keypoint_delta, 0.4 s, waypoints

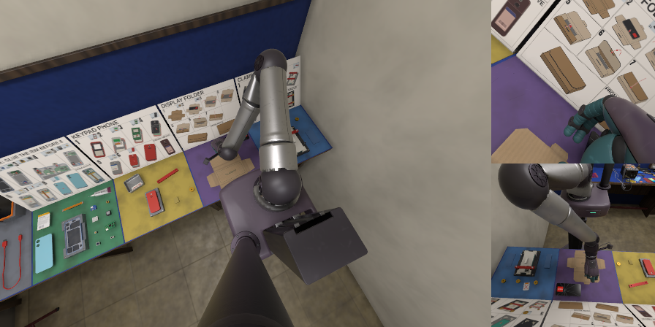R -152 842 395, -2 100 3, -54 -4 84, 31, tips 15 24 125, 24 70 126, 7 69 126, -10 41 66, -21 39 60. Base. Camera 932, 0 93 36, 100 0 0

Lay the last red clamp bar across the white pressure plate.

R331502438498501506498501495t500500500i500500500m500500500r500500500l500500500 B500500500
